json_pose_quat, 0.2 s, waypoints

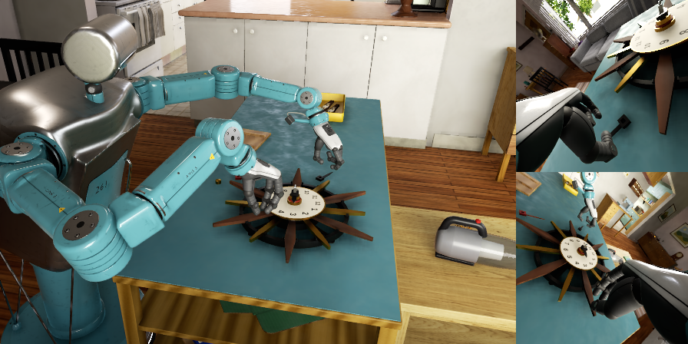R 618 -101 143, 0 0 -100, 71 70 0, 7, tips 15 36 124, 24 58 125, 6 57 125. L 738 344 32, -1 0 -100, -82 58 1, 16, tips 17 -25 106, 17 -69 107, 6 -43 74. Base. Camera 772 -893 655, -18 87 -47, 98 21 1
{"right": {"position": [0.618, -0.101, 0.143], "rotation": [0.000, -0.386, -0.922, 0.002], "gripper": 0.007, "thumb": [0.015, 0.036, 0.124], "index": [0.024, 0.058, 0.125], "middle": [0.006, 0.057, 0.125]}, "left": {"position": [0.738, 0.344, 0.032], "rotation": [0.003, 0.461, -0.888, -0.003], "gripper": 0.016, "thumb": [0.017, -0.025, 0.106], "index": [0.017, -0.069, 0.107], "middle": [0.006, -0.043, 0.074]}, "base": [0.000, 0.000, 0.000]}

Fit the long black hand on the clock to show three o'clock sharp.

{"right": {"gripper": 0.006}, "left": {"position": [0.728, 0.329, 0.021], "rotation": [-0.001, 0.477, -0.879, -0.002], "thumb": [0.017, -0.025, 0.107]}}
